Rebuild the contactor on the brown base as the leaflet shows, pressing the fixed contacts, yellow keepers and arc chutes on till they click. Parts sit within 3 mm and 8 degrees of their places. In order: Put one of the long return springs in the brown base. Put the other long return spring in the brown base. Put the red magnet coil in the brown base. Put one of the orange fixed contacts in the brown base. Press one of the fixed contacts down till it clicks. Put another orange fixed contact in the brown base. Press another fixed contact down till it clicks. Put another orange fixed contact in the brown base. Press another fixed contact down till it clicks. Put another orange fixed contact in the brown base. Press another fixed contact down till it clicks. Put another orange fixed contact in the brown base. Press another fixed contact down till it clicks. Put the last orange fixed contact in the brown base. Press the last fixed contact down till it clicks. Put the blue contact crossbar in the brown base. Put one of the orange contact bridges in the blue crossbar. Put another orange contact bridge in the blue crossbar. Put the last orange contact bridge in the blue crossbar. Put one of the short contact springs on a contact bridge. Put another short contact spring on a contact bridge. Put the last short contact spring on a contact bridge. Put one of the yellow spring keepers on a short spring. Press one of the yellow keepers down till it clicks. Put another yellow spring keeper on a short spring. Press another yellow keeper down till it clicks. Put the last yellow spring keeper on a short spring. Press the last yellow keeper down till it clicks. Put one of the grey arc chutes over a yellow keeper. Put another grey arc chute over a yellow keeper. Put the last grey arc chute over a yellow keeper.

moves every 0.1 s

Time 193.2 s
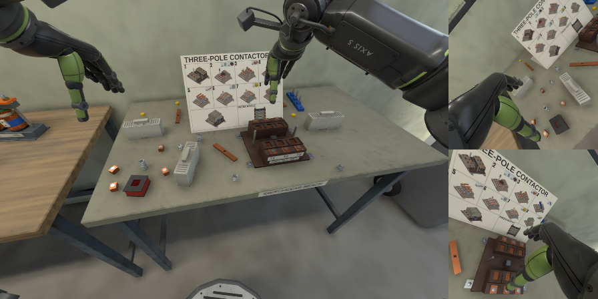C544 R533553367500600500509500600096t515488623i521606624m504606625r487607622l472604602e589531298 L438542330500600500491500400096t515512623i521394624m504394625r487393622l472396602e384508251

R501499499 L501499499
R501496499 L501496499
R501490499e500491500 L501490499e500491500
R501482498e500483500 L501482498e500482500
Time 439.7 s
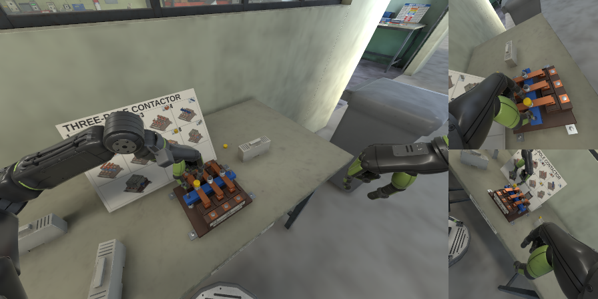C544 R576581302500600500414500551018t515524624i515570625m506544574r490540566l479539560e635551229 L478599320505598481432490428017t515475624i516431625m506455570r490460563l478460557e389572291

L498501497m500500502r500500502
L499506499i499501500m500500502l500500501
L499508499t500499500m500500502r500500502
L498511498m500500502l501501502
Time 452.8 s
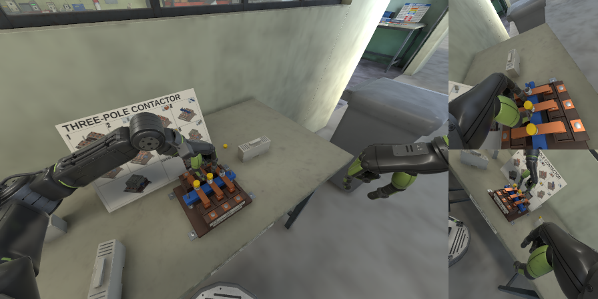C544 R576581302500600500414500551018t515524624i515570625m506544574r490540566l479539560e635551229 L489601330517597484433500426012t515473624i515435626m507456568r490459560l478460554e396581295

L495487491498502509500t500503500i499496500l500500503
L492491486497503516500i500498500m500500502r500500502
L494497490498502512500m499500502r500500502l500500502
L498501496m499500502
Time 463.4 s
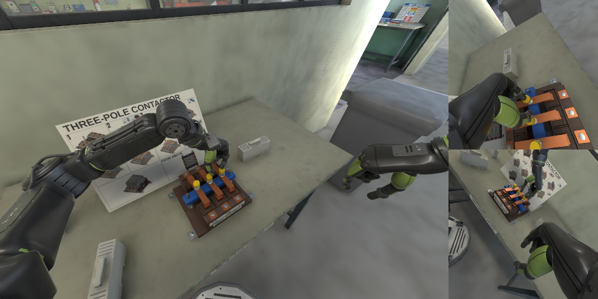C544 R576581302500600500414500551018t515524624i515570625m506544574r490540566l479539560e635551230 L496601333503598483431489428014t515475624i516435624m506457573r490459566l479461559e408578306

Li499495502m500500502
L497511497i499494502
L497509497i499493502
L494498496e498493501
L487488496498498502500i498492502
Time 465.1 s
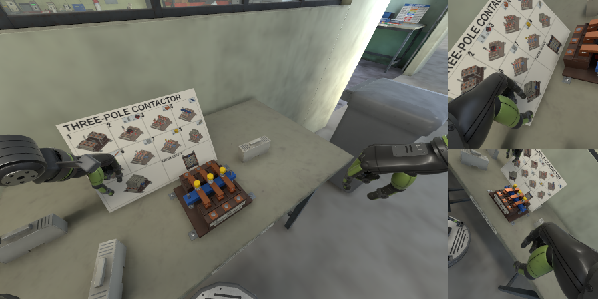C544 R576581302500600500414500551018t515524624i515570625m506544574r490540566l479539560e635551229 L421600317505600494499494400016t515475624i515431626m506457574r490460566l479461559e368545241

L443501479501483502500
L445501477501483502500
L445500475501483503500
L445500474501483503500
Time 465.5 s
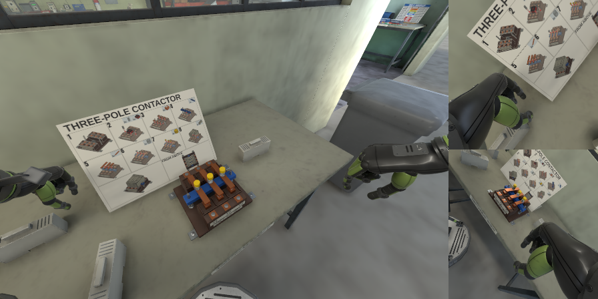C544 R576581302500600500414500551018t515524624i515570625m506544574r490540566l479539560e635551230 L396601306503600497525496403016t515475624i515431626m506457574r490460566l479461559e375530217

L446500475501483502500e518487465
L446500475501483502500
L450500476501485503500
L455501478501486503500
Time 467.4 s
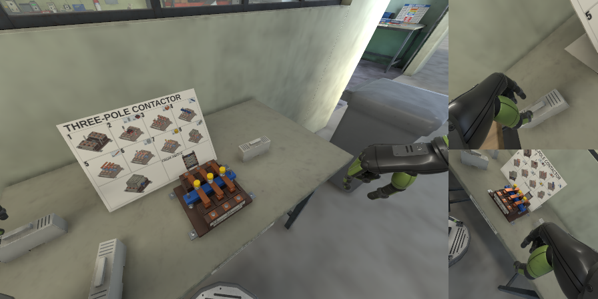C544 R576581302500600500414500551018t515524624i515570625m506544574r490540566l479539560e635551230 L365604292500600500555500417015t515474624i515432625m506457574r490460566l479461559e383525202

L500521500t500498500i500502500m500499500r500499500l500499500
L499519500t500496499i500504499m500500498r500500498l500499499
L500515501t500502501i500498501m500500501r500500501l500500501
L501510501
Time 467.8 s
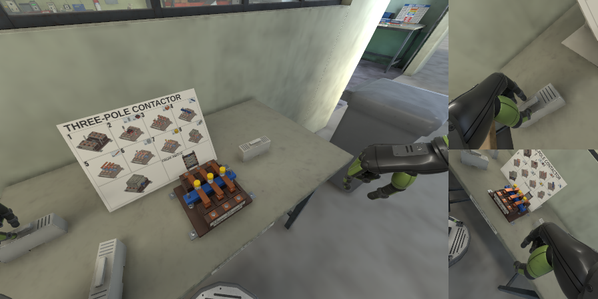C544 R576581302500600500414500551018t515524624i515570625m506544574r490540566l479539560e635551230 L366613292500600500555500416008t515470624i516436625m506457573r490460565l479460558e381529204

L501504500t500503501
L500501500
hold
Li499500499
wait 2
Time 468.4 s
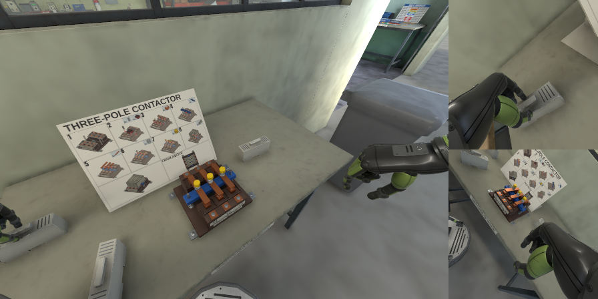C544 R576581302500600500414500551018t515524624i515570625m506544574r490540566l479539560e635551230 L365614292500600500555500416012t515473625i515434625m506457574r490459566l478461559e380530204

hold
L500499500
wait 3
L500500501t500494500i500504501
hold
Lt500494500i501505500
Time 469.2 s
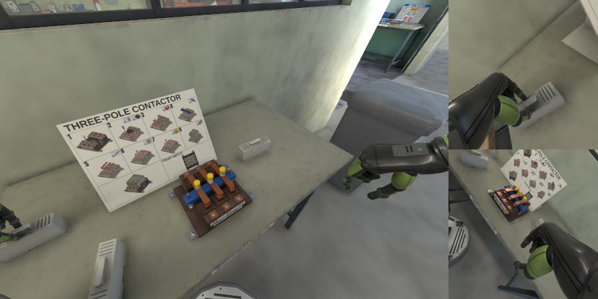C544 R576581302500600500414500551018t515524624i515570625m506544574r490540566l479539560e635551230 L365614292499600500555500416007t515469625i515436626m506457574r490459566l478461559e380530204

Lt500495500i501508500
Lt500495500i501508500
Lt500500499i501508499
Lt500496499i501508498
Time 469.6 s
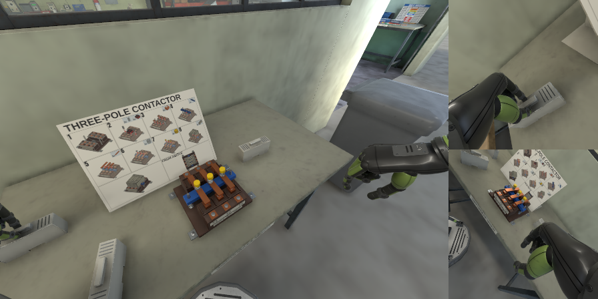C544 R576581302500600500414500551018t515524624i515570625m506544574r490540566l479539560e635551230 L365614292499600500555500416003t515466625i515440627m506457574r490459566l478461559e380530204

Lt501489496i502513495m500500498r500500499l501500499
Lt502481494i503518493m500500497r500500497l501500497
Lt502479493i504519493m500500497
Lm500500497r500500497l501500497
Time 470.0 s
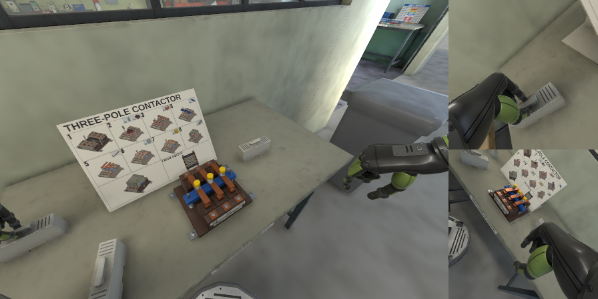C544 R576581302500600500414500551018t515524624i515570625m506544574r490540566l479539560e635551230 L365614292499600500555500416001t516465625i518442626m506456571r490460563l479461557e380530204

Lm500500497r500500497
Lt500481493i500520492m500500497l500500498
Lm500500497r500500497l500500498
hold
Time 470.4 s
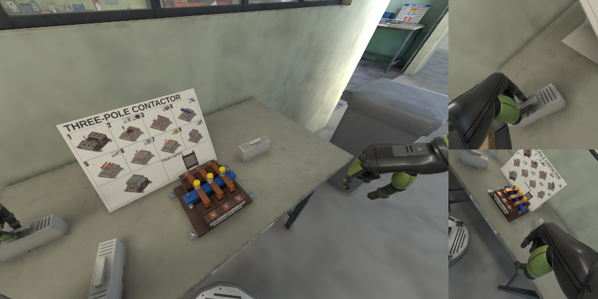C544 R576581302500600500414500551018t515524624i515570625m506544574r490540566l479539560e635551230 L365614292499600500555500416001t514465625i516442626m507456567r490460560l479461554e380530204

L504495501499502500500t504481493i504519492m500500497r500499497l500499498
L512485504499505500500e504493498
L525476508500510500500
L540471511500516500500m500499498r499499499l500499499
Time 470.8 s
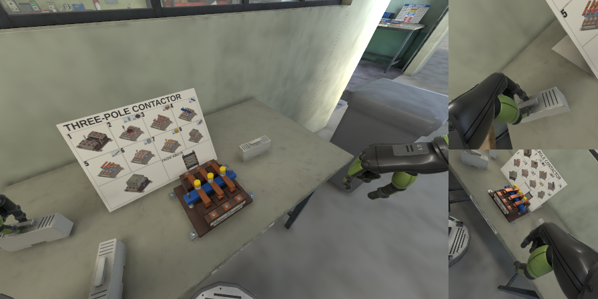C544 R576580302500600500414500551018t515524624i515570625m506544574r490540566l479539560e636551230 L373607294499600499545500411001t515465624i520442626m507456564r490459557l479460552e382527203

L550469514500520500500
L553469515500522500500
L552471515500522499500t505482493r500499499l500499499e499494506
L552472515500522499500e494501510
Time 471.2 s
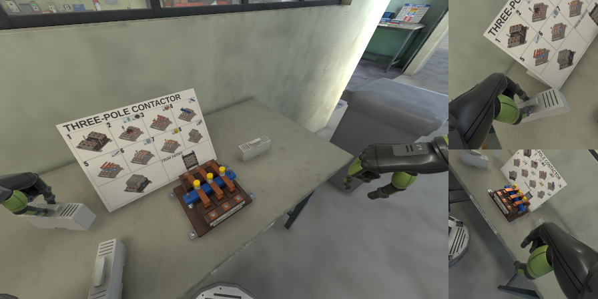C544 R576581302500600500414500551018t515524624i515570625m506544574r490540566l479539560e635551230 L396594300499600499514500401001t515465624i520442626m507455563r490458556l478458551e383521205

L552473516500522499500e489505516
L553475516500522499500
L555478516500522499500
L556481516500522499500t505481493
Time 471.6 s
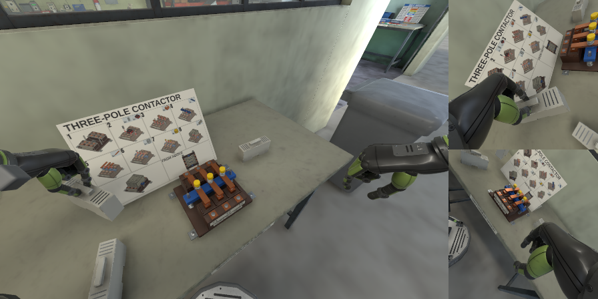C544 R576581302500600500414500551018t515524624i515570625m506544574r490540566l479539560e635551230 L420583307499600500480499402001t515465624i520442626m507455563r490457556l478458551e377524216

L550485515500519499500
L539491512500515499500
L532494509501512499500t506481493
L531494508501512500500e489546554
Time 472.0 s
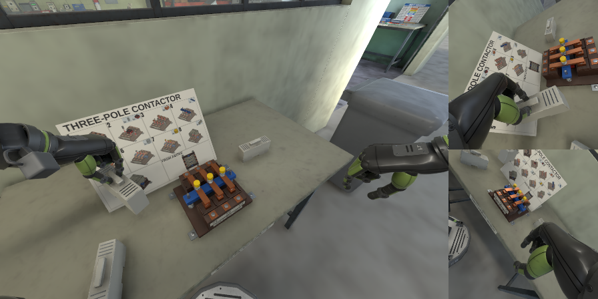C544 R576581302500600500414500551018t515524624i515570625m506544574r490540566l479539560e635551230 L437580311499600500458500409001t517465624i520442626m507455563r490457556l478458551e370534236

L525496507500509499500e493565560
Re500501500 L520498507500507499500e503562554
L519498506500507500500e509542546
L519497505500507500500
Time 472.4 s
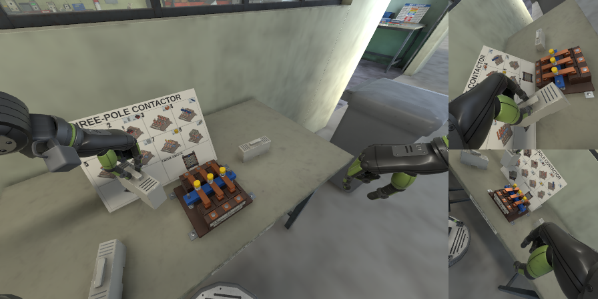C544 R576581302500600500414500551018t515524624i515570625m506544574r490540566l479539560e635551229 L447579314500600500447500415002t518465624i520442626m507455563r490457556l478458551e370559260

L519498504500507500500
L519498503500507500500e512514529
L524498506500509500500e516514534
L539499511500515500500e531518551
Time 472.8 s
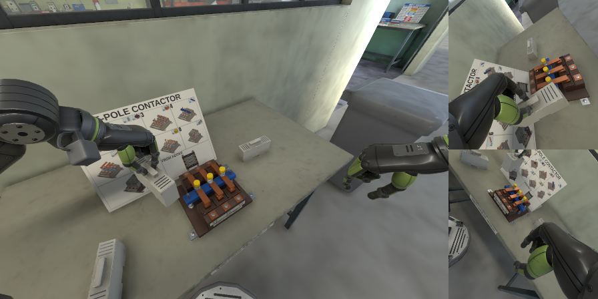C544 R576581302500600500414500551018t515524624i515570625m506544574r490540566l479539560e635551230 L457579317500600500436500423002t518465624i520442626m507455563r490457556l478458551e376566275

L552499514500519500500
L554499514500519500500
L545501511500516500500
L528506506501510499500
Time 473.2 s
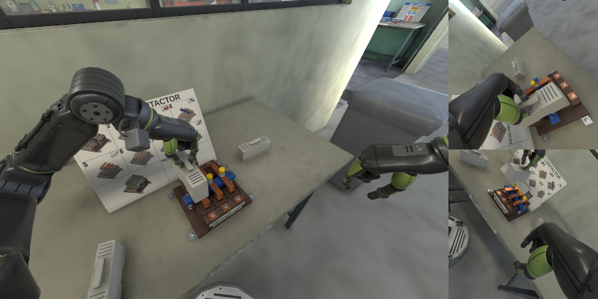C544 R576581302500600500414500551018t515524624i515570625m506544574r490540566l479539560e635551229 L478580322499600500418499443002t518465624i520442626m507455563r490457556l478458551e394573297

L512508501501505499500
L502505499
hold
Lt504481493
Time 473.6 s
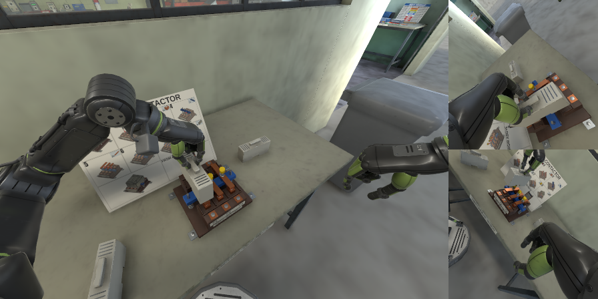C544 R576581302500600500414500551018t515524624i515570625m506544574r490540566l479539560e635551229 L480582323500600500417500445002t519465624i520442626m507455563r490457556l478458551e397575299

hold
hold
L499498498
L499497497
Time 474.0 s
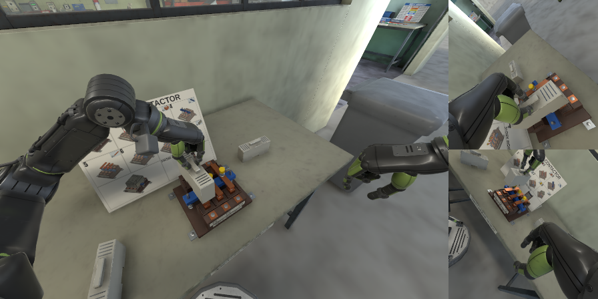C544 R576581302500600500414500551018t515524624i515570625m506544574r490540566l479539560e635551229 L480582323500600500417500445002t520466624i520442626m507455563r490457556l478458551e397575298

hold
L499498498
hold
hold
L499510501503502500500
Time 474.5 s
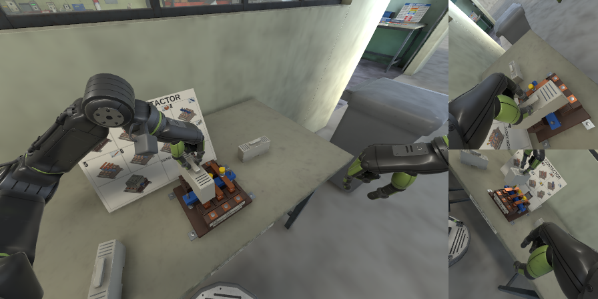C544 R576581302500600500414500551018t515524624i515570625m506544574r490540566l479539560e635551229 L480582323500600501417501445002t520466624i520442626m507455563r490457556l478458551e397574298

L499522503505504501500
L499526501
L499524499
L499518499501500500500
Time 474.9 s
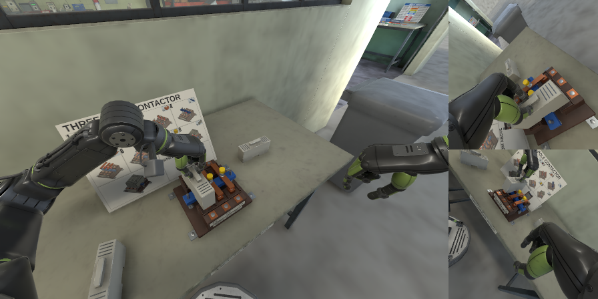C544 R576581302500600500414500551018t515524624i515570625m506544574r490540566l479539560e635551229 L480593324499600505415501448002t520466624i520442626m507455563r490457556l478458551e394580294

L499511499
L499504499
hold
hold
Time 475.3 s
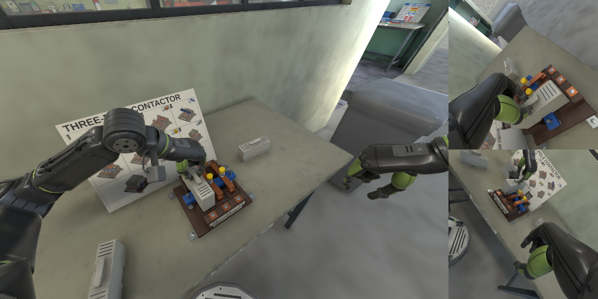C544 R576581302500600500414500551018t515524624i515570625m506544574r490540566l479539560e635551229 L480596324499600505415502448002t520466624i520442626m507455563r490457556l478458551e394581292

L500499499500501499500
L499499498499501499500
L499500498
L499501499
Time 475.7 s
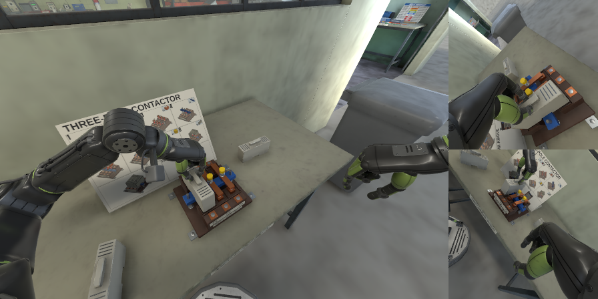C544 R576581302500600500414500551018t515524624i515570625m506544574r490540566l479539560e635551229 L480596323500600504414502448002t520466624i520442626m507455563r490457556l478458551e393582292

L499503499
L499504499
L499503499
L499500499
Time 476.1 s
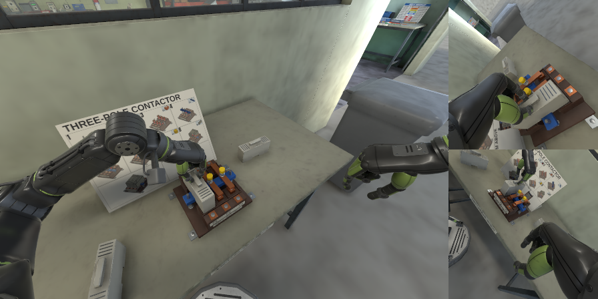C544 R576581302500600500414500551018t515524624i515570625m506544574r490540566l479539560e635551229 L480598324500600504414502448002t520466624i520442626m507455563r490457556l478458551e393583291

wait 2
L500502499
L499505499
L499507499
L499510499
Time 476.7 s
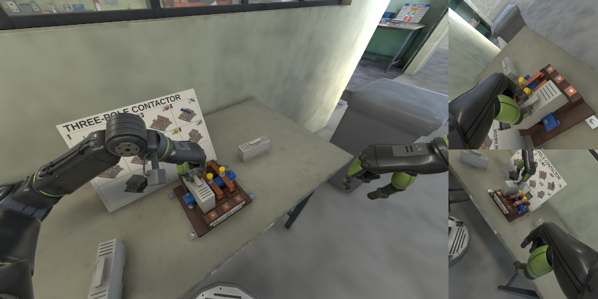C544 R576581302500600500414500551018t515524624i515570625m506544574r490540566l479539560e635551230 L480598324500600505414503448002t520466624i520443626m507455563r490457556l478458551e393583291

L499512500
L499513500t497481494
hold
hold
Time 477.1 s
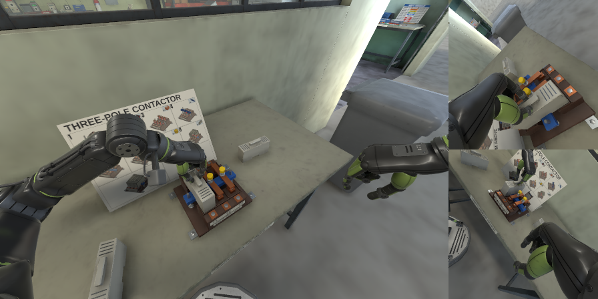C544 R576581302500600501414499551018t515524624i515570625m506544574r490540566l479539560e635551230 L480598324500600505415503448002t519466625i519443626m507455563r490457556l478458551e393583292

hold
L499506500t499490497i500510496
L499499500t501500500i500499500
L499498500500501500500t500502500i500498500
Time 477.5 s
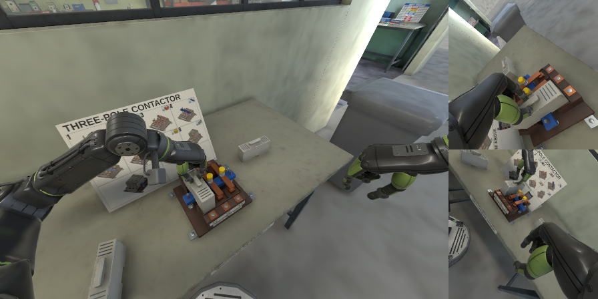C544 R576581302500600500414500551018t515524624i515570625m506544574r490540566l479539560e635551229 L480598323500600504414502448004t520467625i519441626m507455563r490457556l478458551e393583291

L499497500t500504500i500496500
L500492499t498508499i499490499m500501503r500501502l500501501
L503487502500497499500t497508499i498492499m500501506r500503503l501503503
L514486516499488498500t497503500i497495500m500500506r500501506l500501504
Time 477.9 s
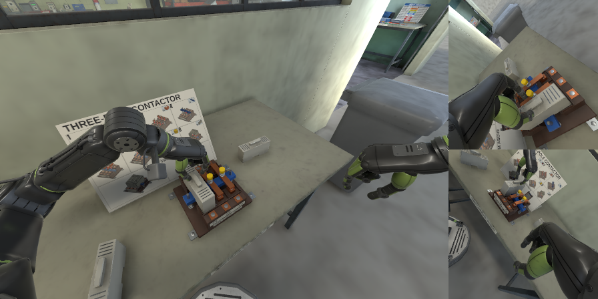C544 R576581302500600500414500551018t515524624i515570625m506544574r490540566l479539560e635551230 L481595325501600504417503445016t517475624i518433625m507456567r490460559l478460553e394582293

L526487529497478497500i497499500m500500506r500501504l500501503
L532489535497473497500t498498500m500500505l500499504
L533491537497472497500i499501500m500501503r500500502l501501504
L533494536497472496500m500500502r500500502
